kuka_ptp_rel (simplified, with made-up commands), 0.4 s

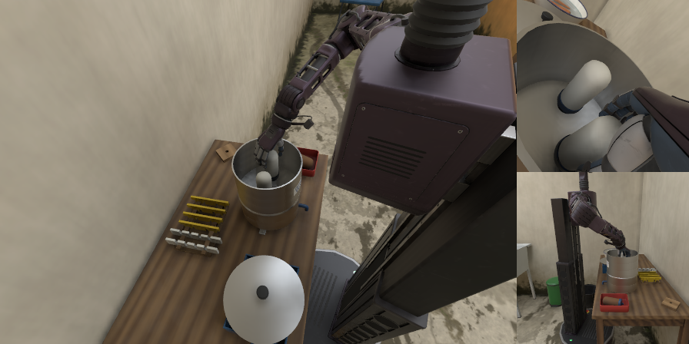R joints 68 64 -110 125 55 -29 3, 338 -124 219, 0 0 -100, 36 93 0, 58, tips 13 5 105, 18 76 106, 4 75 106, -11 72 103, -23 72 92. Torso joints 837. Base. Camera 70 342 810, 37 -52 -77, -87 -49 -8

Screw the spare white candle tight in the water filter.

PTP_REL {A1 4.58, A2 -6.54, A3 -1.01, A4 -10.92, A5 43.04, A6 -11.93, A7 -60.97}
GRIP(55.1)
SET_index({index_x -0.5, index_y -1.2, index_z 0.0})
SET_middle({middle_x 0.0, middle_y -1.0, middle_z 0.0})
SET_little({little_x -1.2, little_y 2.2, little_z 0.0})
